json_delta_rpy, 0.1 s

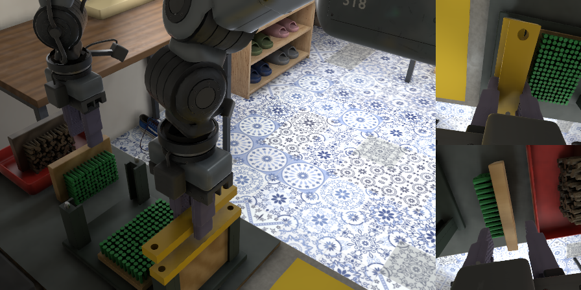R 352 -420 1016, 0 0 -100, -2 -100 0, 42. L 412 -110 1042, 0 0 -100, 0 -100 0, 25. Base. Camera 726 191 1488, -62 -51 -60, -63 78 -1

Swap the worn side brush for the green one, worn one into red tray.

{"right": {"position": {"x": 2.6, "y": 0.1, "z": -9.0}, "rotation": {"roll": 0.1, "pitch": -0.1, "yaw": -0.3}, "grip": 0.02}, "left": {"grip": 0.00}}
